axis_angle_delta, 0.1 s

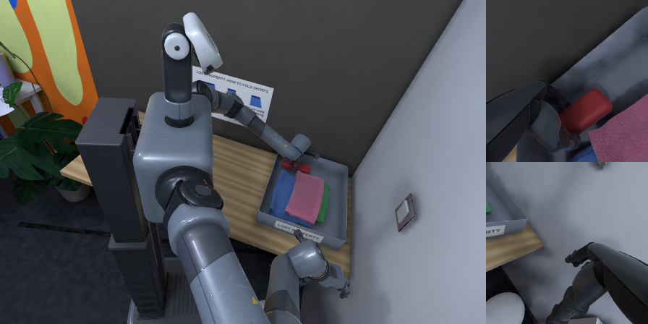R 472 -256 182, 0 0 -100, 100 -8 0, 96, tips 17 -13 122, 29 102 125, 6 107 125, -18 107 121. L 598 388 54, -3 -7 -100, -42 -90 8, 46, tips 17 -14 123, 26 -77 124, 6 -77 125, -15 -77 121. Base. Camera 96 -531 954, 17 71 -69, 98 -11 14

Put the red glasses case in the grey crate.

right position: 0.0 0.0 0.0; thumb: 0.0 0.0 0.0; index: 0.1 0.4 -0.1; middle: 0.0 0.0 0.0; ring: 0.1 0.0 0.0
left position: 0.0 0.0 -0.2; rotation: 0.13 -0.95 -0.27 0.1; gripper: 3.2; thumb: 0.0 -1.3 -0.2; index: -0.1 0.8 -0.1; middle: 0.0 0.5 -0.1; ring: 0.0 0.2 0.0
base: 0.0 0.0 0.0
